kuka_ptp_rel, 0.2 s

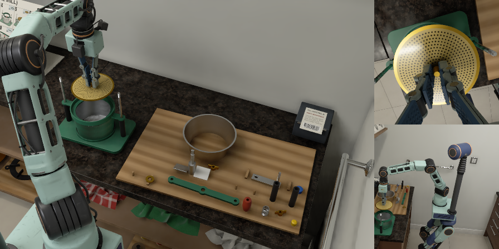R joints -52 33 -41 81 21 74 8, 520 223 1057, 0 -1 -100, 3 -100 1, 11. Torso joints 337. Base. Camera -432 -477 2013, 66 25 -71, 38 -92 2

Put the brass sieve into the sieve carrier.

PTP_REL {A1 0.04, A2 2.63, A3 1.38, A4 2.77, A5 1.77, A6 -5.11, A7 -0.40}
GRIP(0.0)
